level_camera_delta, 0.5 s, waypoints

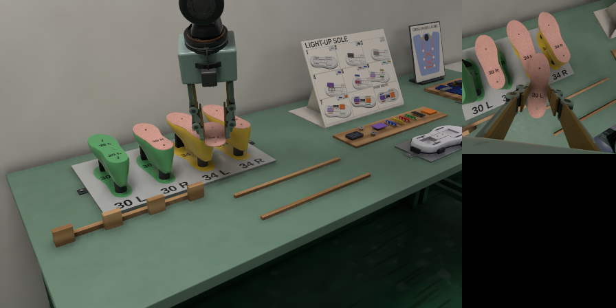R -41 412 959, 4 95 32, 100 -6 5, 49. Camera 570, 0 45 89, 100 0 0

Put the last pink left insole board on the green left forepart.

R301499483505456507490
